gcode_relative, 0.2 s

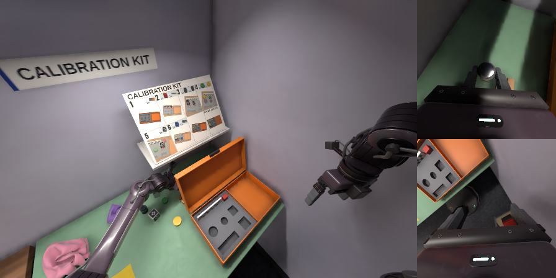R 302 -412 324, 0 0 -100, 0 -100 0, 110. L 626 57 59, 51 -47 -72, -67 -74 0, 39. Base. Head -9 39. Camera 139 -14 741, 77 -12 -63, -15 -99 0

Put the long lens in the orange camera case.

T2 G91 G1 X-12.4 Y8.5 Z6.3 A-0.6 B-0.9 C0.1 S0.0
